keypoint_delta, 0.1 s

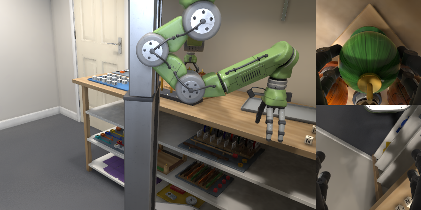R 400 362 834, 0 100 0, 12 0 99, 126, tips 18 -74 147, 18 74 147, -18 74 147, -18 -74 147. L 238 401 1834, 0 100 0, 99 0 -11, 81, tips 18 50 147, 18 -47 146, -18 -46 147, -18 48 146. Base. Camera 478, 1 33 94, 100 -4 0

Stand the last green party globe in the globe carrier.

R500500500500500500500500500 L500501500504500499495500500t500501500i500499500m500499500r500501500
